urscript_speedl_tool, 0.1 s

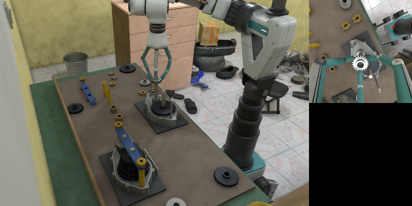R 15 544 951, 0 100 0, 84 0 -55, 40, tips 0 -25 198, 21 13 198, -25 14 199. Base. Camera 1563, 1 57 82, 100 -1 0

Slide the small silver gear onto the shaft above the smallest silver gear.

speedl(in_tool([0.004, 0.000, 0.029, 0.00, 0.00, 0.00]), a=5)
rq_move(218)
set_thumb([0.000, 0.000, 0.000])
set_index([0.000, 0.000, 0.000])
set_middle([0.000, 0.000, 0.000])
set_base([0.000, 0.000, 0.00])
